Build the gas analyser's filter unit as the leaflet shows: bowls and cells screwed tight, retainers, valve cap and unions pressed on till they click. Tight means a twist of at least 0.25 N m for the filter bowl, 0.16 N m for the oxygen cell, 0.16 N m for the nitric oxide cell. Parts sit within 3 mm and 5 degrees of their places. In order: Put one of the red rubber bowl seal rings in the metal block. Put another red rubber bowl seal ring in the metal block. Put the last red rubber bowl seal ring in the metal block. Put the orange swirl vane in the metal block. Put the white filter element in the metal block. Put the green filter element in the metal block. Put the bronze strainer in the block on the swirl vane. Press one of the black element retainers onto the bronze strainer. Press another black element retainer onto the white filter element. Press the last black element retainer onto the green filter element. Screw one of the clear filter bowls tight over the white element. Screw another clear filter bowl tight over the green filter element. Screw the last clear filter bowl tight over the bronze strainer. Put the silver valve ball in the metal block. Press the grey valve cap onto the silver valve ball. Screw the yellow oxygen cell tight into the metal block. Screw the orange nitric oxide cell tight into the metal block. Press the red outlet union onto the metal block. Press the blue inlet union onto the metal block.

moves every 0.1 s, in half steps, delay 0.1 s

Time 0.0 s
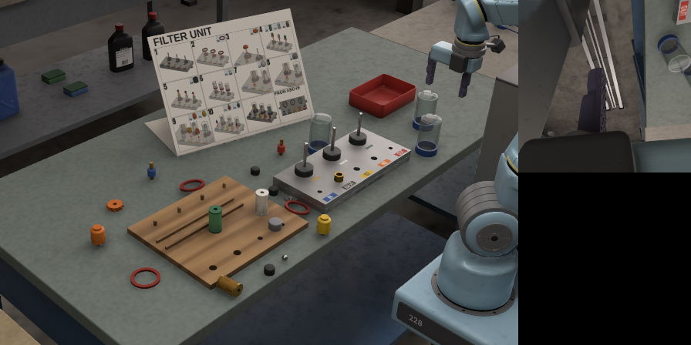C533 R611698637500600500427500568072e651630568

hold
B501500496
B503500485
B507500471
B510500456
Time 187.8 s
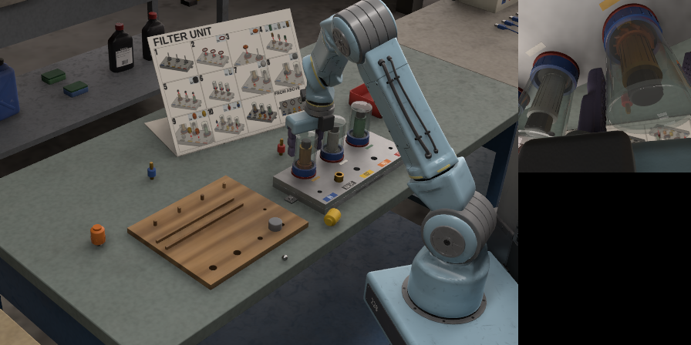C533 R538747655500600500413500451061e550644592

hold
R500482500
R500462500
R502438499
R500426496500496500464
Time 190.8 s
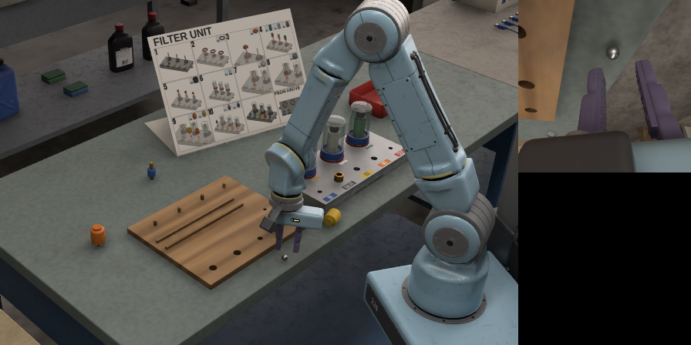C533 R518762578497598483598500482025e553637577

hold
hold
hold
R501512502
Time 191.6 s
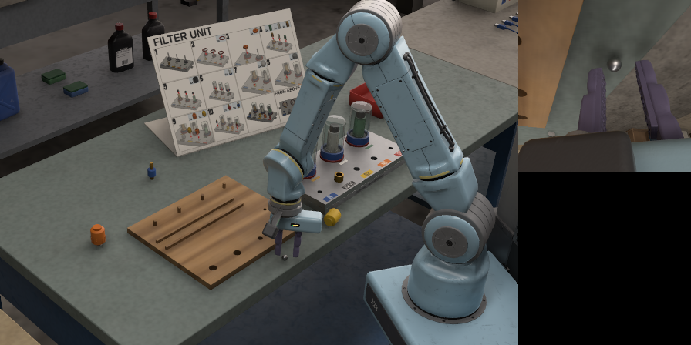C533 R518766578498598482599500488025e550640580

hold
hold
R500498500500500500494
hold
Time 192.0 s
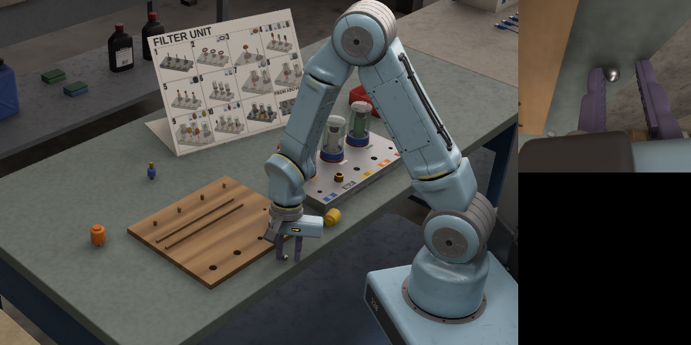C533 R519768578498598483599500488025e548641581

hold
hold
R498500501500500500488
hold
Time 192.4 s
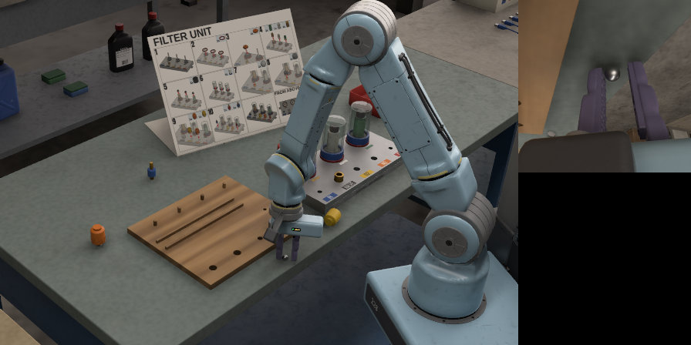C533 R519768578498598483599500488019e549641581

hold
hold
hold
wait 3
R501482502
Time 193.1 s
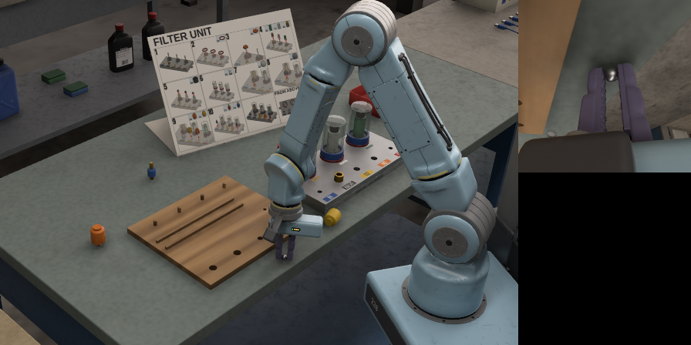C533 R518768578498598483599500488011e548641581

R506460509500498500500
R519430531500490500500
R533410560500484500500
R546424589502478499500
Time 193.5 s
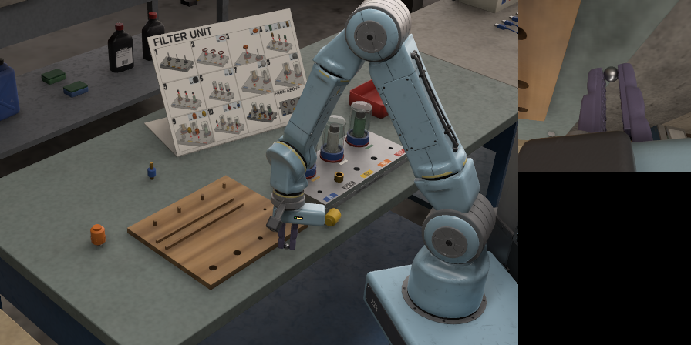C533 R520759581498598482600500491011e556636578

R555450610502472499500
R561476620499470498500
R564492623499468498500
R561502620502468499500
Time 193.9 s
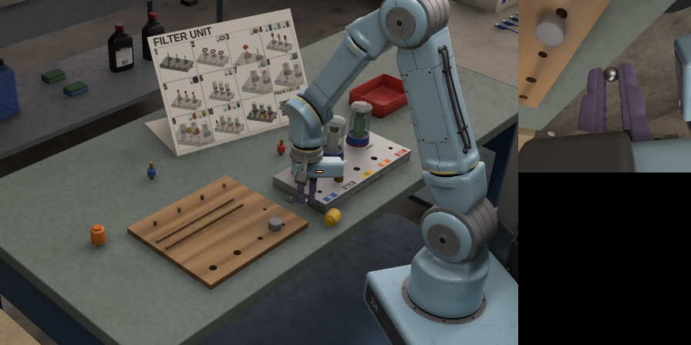C533 R531747603501598482599500511011e569631581

R562502622502468499500e520516561
R562500617502470499500
R558502612502472499500
R548514593499476498500
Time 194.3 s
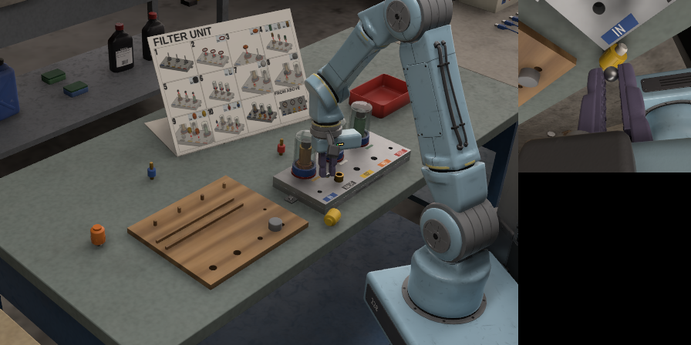C533 R543747629505598484594500533011e573635594

R533526562499484498500
R517534532502492499500
R504534511
R498522501
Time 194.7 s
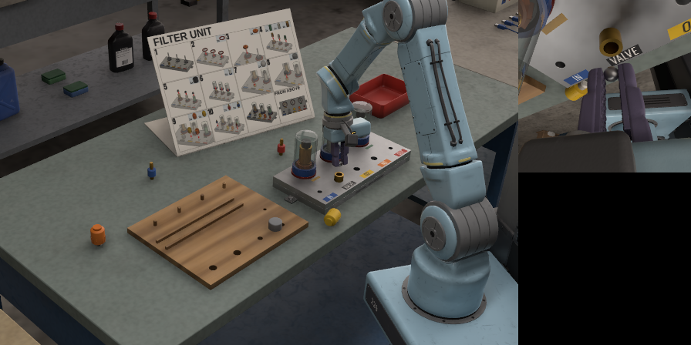C533 R551752644508598484589500545011e573640604

hold
hold
hold
R503506501
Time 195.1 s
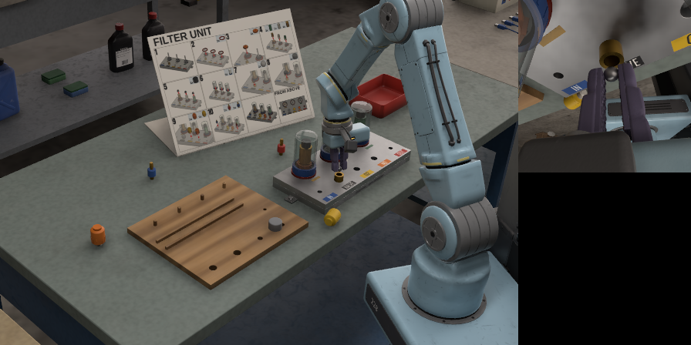C533 R551754644508599485589500545011e572641606

R503510501
R503512501
R500512500
hold
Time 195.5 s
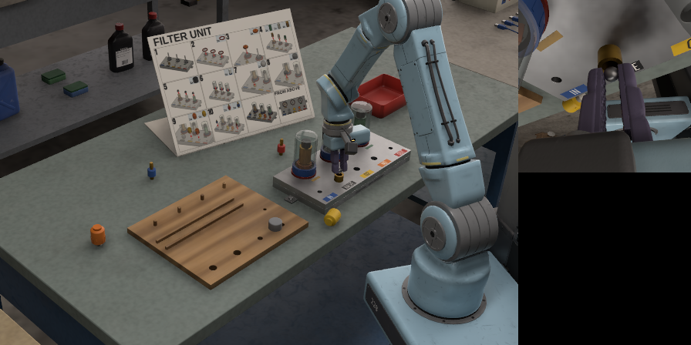C533 R551756644508599485589500545011e572641607

hold
hold
R499500498500500500514
R497500499500500500510
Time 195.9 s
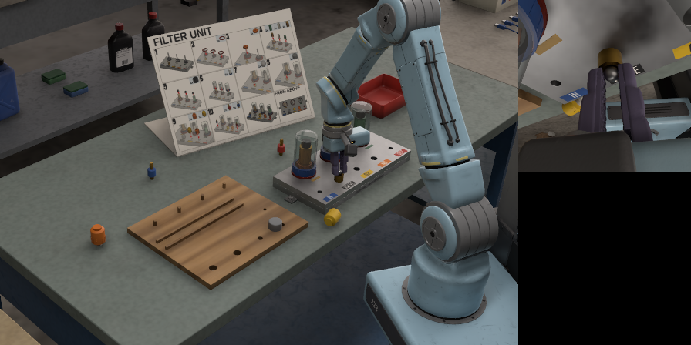C533 R551757644508599485589500545011e572642607

hold
hold
hold
hold
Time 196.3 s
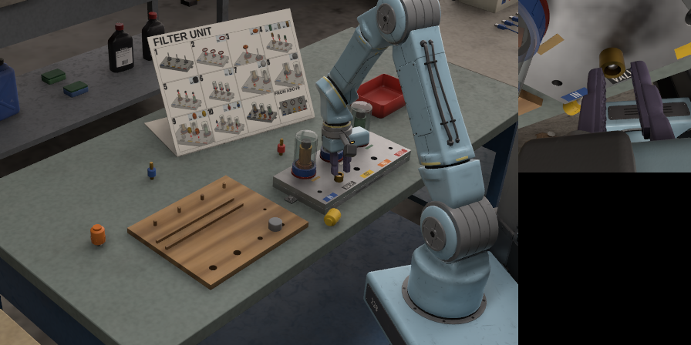C533 R551757644508599485589500545021e572642607

hold
R500486500
R499470498
R499454496
R495450493500500500521
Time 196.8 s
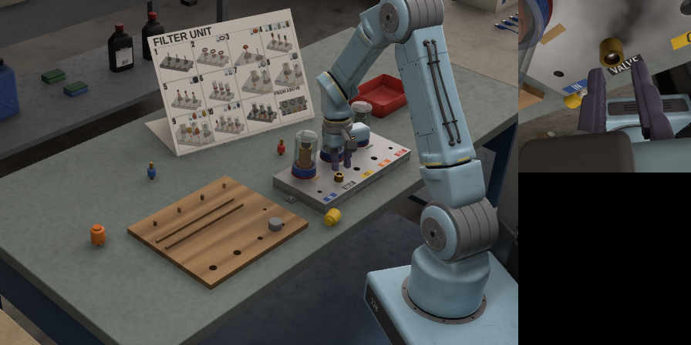C533 R550753644508599485589500545021e572640605

R480468478501498502500
R459490458503498503500
R438500437508498503500
R425500420508498503500
